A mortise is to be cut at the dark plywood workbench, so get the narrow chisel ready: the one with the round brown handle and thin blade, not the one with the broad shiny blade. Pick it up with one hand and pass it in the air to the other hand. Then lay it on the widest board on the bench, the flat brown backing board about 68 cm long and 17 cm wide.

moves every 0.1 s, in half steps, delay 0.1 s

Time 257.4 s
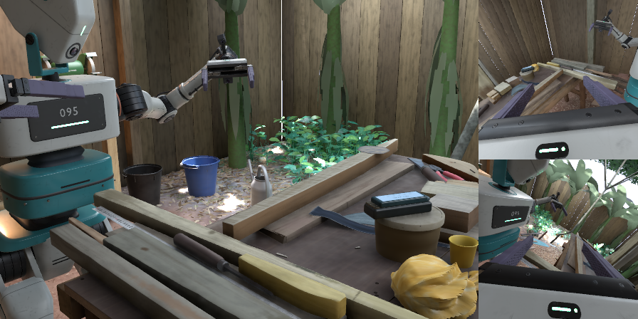C516 R411538481552518584584468455128e327577448 L490548611504525403400503497128e428576684

hold
R504502499500502502500 L499500496500500498500
R510506498501508504492 L498502490501502496495
R521512497503514509500 L495502479503506492500
R533518497502522512494 L491502466504508488491
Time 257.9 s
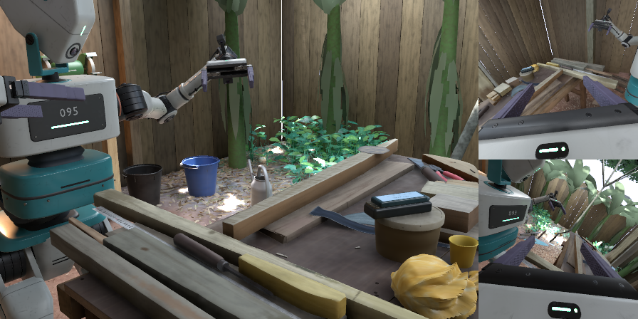C516 R413539481555519582582470452120e326577448 L490548609503526403400505498128e428576684

R541522494504528517500 L488504456504510486500
R544522492504530517494 L487504454504512484496
R544524492504530517500 L489504454504512484500
R544524492504530517494 L488504456504510484496
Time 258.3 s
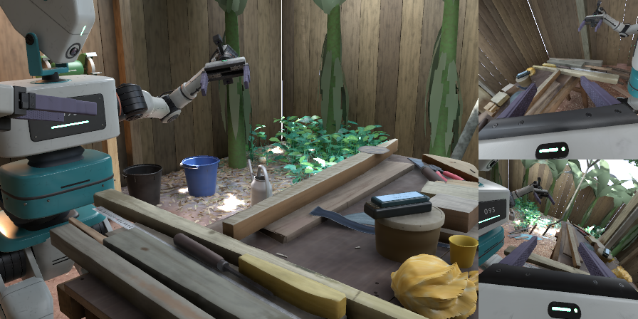C516 R422544480568525570574481435108e322576448 L487549600499529404402516506115e431576683

R544524492503532519500 L487504454504510484500
R542524492503532519493 L487504454506512485495
R542526492503530519500 L489504454504512484500
R542526492506530517494 L488504456504510484496
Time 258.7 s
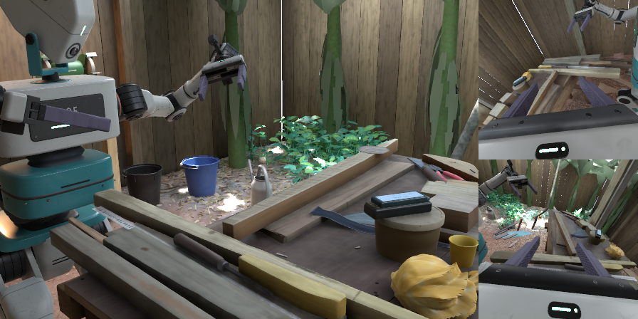C516 R430548479577532555560491421095e320573448 L485550591495533406405526514106e436574682

R542524492506532517500 L488504456504510484500
R540524492503532519494 L489504454504512484497e534492489
R540526492503530519500 L488504456504512484500
R540526492504530517494 L490504458504510484500
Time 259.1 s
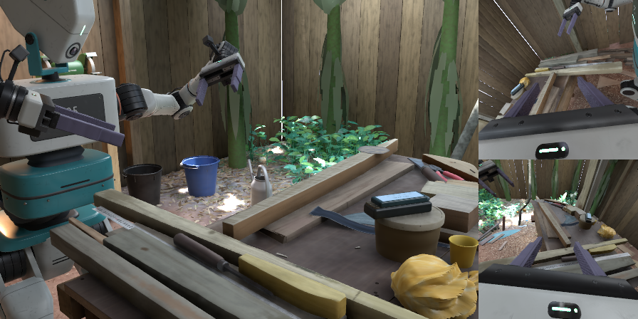C516 R440555476583543535538502407083e322569447 L482551579490538408411538525099e443572681

R538526491504530517500 L491504466504508488500
R538526491503532519494 L493502477503506492500
R538524491503532519500 L498500488
R536524491506530517493 L499500496500500498500
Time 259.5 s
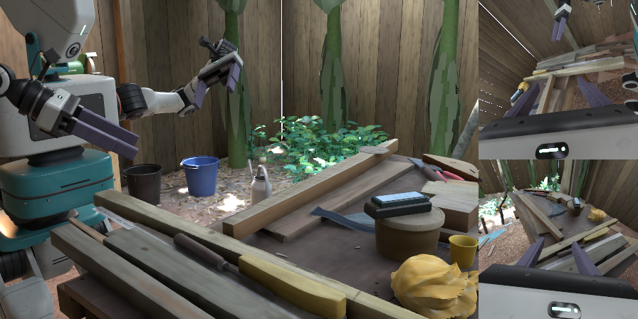C516 R449560475582554517515508401071e330564446 L480551573488541410416544531099e448569679

R536528491506530517500
R536528491503532519494
R534526491503532519500
R532526491504530517494
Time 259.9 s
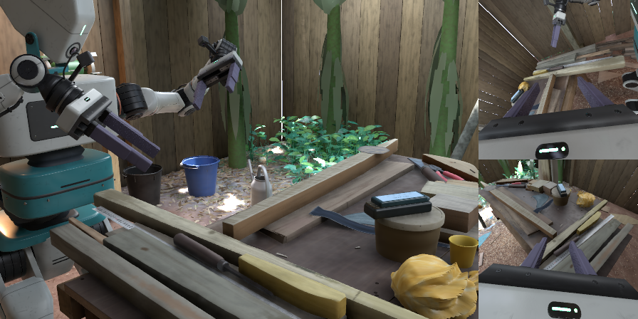C516 R457566473576565500490512401058e343559446 L480551572489541410416544531099e448569679

R532528491504530517500
R531530493503532519494
R531530493503532519500
R530530490504530517493
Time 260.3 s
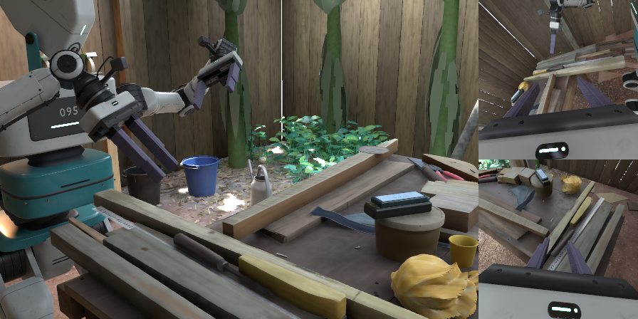C516 R464573471565575485465512407046e357554450 L480551573489541410416544531099e448569679

R528530490504530517500
R527532492503530519500
R526534490503530519500
R524536489504530517500
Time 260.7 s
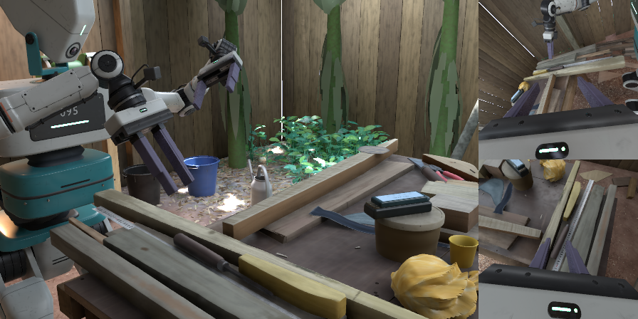C516 R470579469551582476446509416039e371550457 L480551573489541410416544531099e448569679

R518536489504530517500
R514534488504528517500
R510528489502522512500
R505522493501514508500
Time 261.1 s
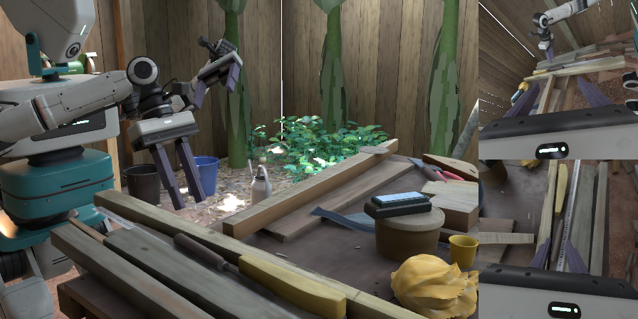C516 R474587466531590468426502432039e383549466 L480551573489541410416544531099e448569679

R501512496499508504500
hold
hold
R502502498500500498497
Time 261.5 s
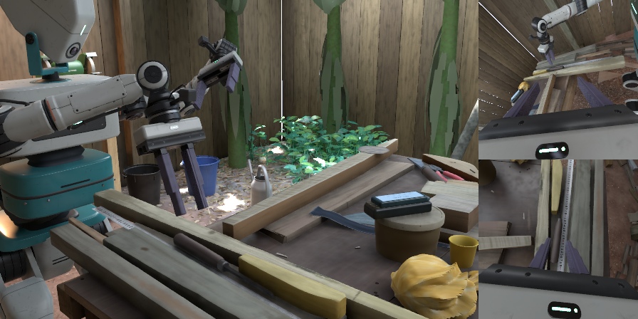C516 R474590465527590467423500436039e386549469 L480551573489541410416544531099e448569679

R507510491500500500497
R515522480500500500500
R525538467
R533550458500502500500
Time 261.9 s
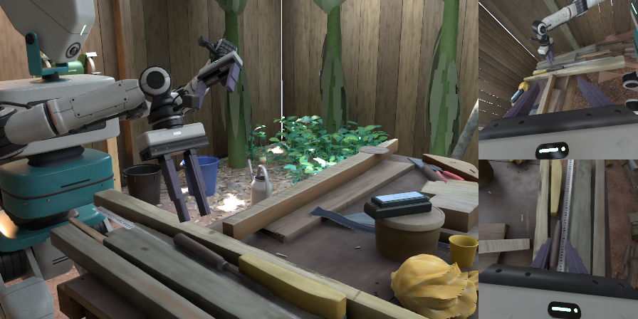C516 R477593462527590467423500437036e387550469 L480551573489541410416544531099e448569679

R530556460
R523554471
R513546482
R509536491
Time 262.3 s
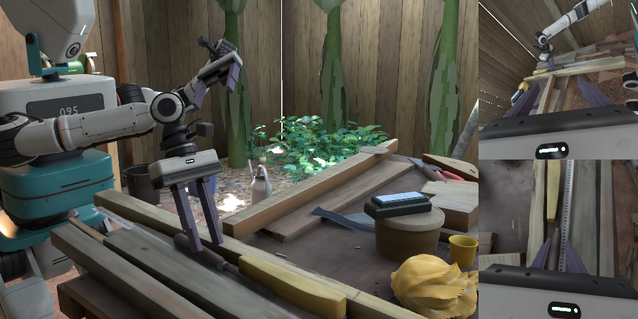C516 R482605454526591467422500437036e390555473 L480551573489541410416544531099e448569679

R505528495
R502522498
R500512498
hold
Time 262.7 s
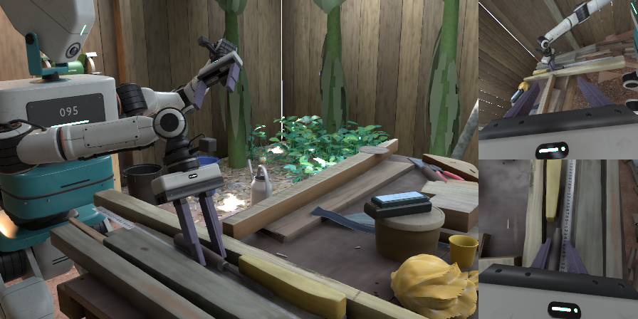C516 R483610453527590467422500437036e391558473 L480551573489541410416544531099e448569679

hold
R500502500500500500464
hold
hold
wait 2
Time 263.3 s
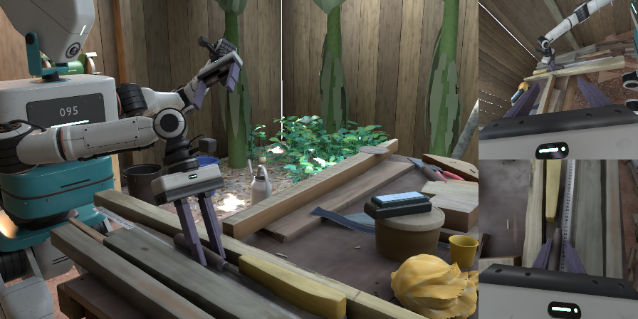C516 R483611453527590466422500437025e391558473 L480551573489541410416544531099e448569679

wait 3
R500486502
R500468502 L500500498500500500496
R500446502 L498500490501504496500
R497434506502498498500 L493502477501506490490
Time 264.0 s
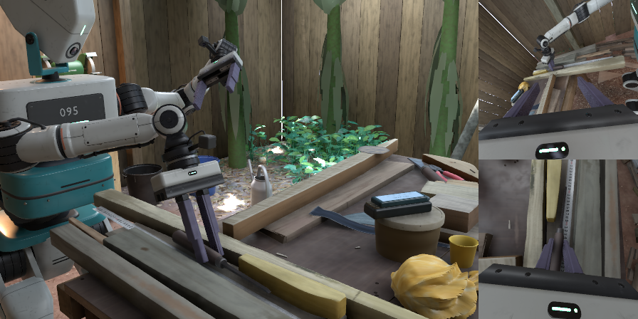C516 R483608454527590466422500437024e391557473 L480551572489541410416544531099e448569679

R498436514511490496500 L489506454504510484500
R501444522519482493500 L483506435507516479493
R503456531524480491500 L481508424508518475500
R503466537524478491500 L481508424508518473493
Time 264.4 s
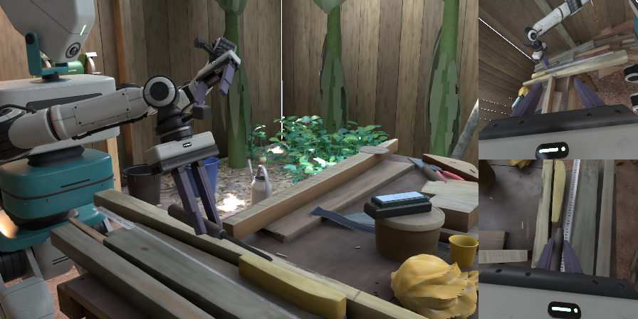C516 R483594457532592475427507432024e389551471 L478552563486546412424552539082e456565675

R504474543522478491500 L481506424508518473500
R503480545524478491500 L481506422508518473493
R503484549524478491500 L483510423508518473500
R502486551524478491500 L483510425508518473493
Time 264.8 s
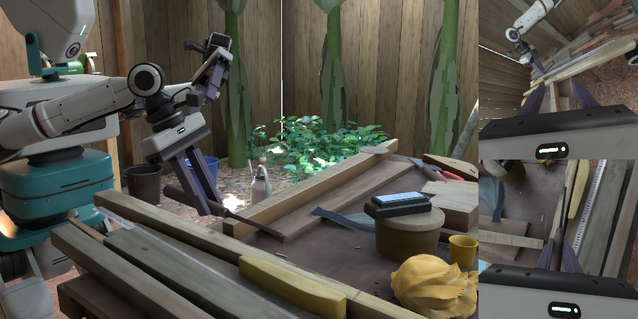C516 R484589465540592494438522424024e386551468 L474554548484553417440562551068e470556664

R502488551524478491500 L483510425508518473500
R501488551524478489500 L483510425508518473493
R501486551524478489500 L483514425508520473500e538458421
R501486549524478491500 L485518425506520475493
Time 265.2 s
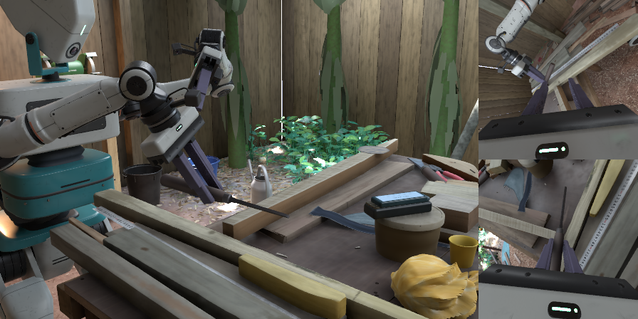C516 R484585477546587521456542421024e384555466 L470556529485563424465569564054e483548647

R501486549522478491500 L487522427506518473500
R501488545519480493500 L487528427508518473500
R501492535515484494500 L488534431508518475500
R501494522511490496500 L492538442506516477500
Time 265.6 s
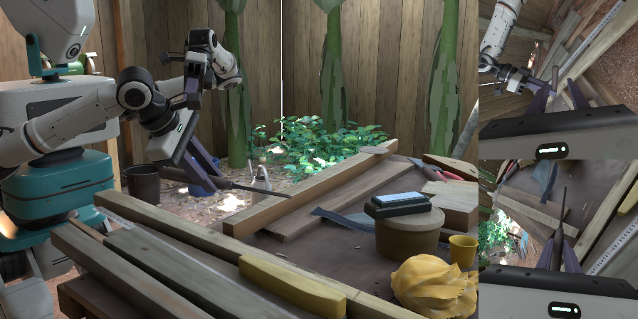C516 R484582487546578542472557423024e385559467 L466561512487571430490569572047e488540629

L496532461503512482500
R499498504 L496524475502506488500
L500512490501502494500
hold
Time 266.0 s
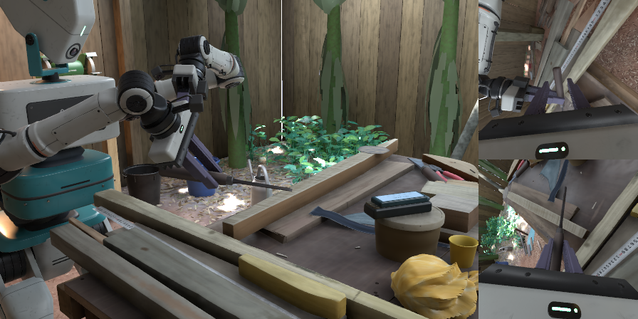C516 R485582490546575547477562425024e385560467 L465568503491575434506566574047e490538617

hold
L500500500
L500502498500500500497
L499510492
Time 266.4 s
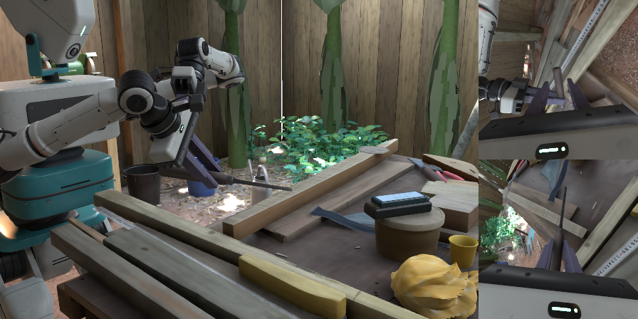C516 R485582490546575547477561425024e385560467 L465569502491575434507566575047e490538617

L498520484
L498534471
L497540463500500500494
L497536467
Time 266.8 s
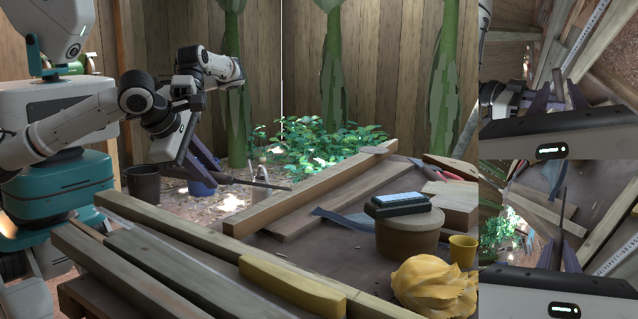C516 R485582490546575547477561425024e385560467 L465575498491575435507566575038e491539614

L497526477e501500482
L500514490
hold
hold
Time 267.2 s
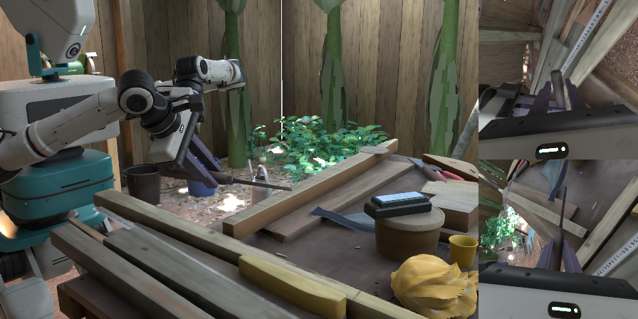C516 R485582490546575547477561425024e385560467 L464579493491575434507566575038e491540609

L500500500498500498462
hold
L500500500500500500500
hold
hold
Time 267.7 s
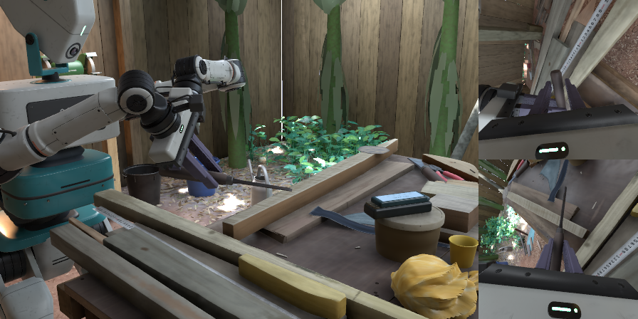C516 R485582490546575547477561425024e385560467 L464579493492575434508567574026e491540609

hold
hold
hold
R498500500500500500520
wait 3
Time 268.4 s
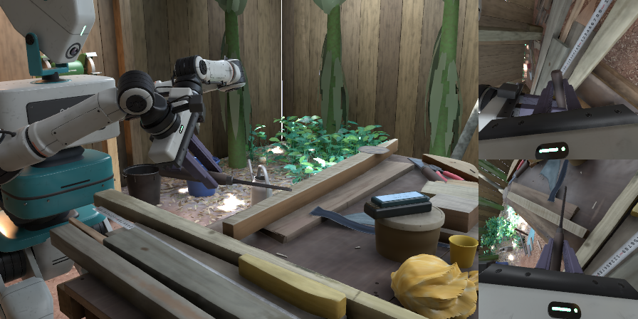C516 R484582490546575547477562425024e385560467 L464579493492575434508566574026e491540609

hold
hold
R497494495
R491484491
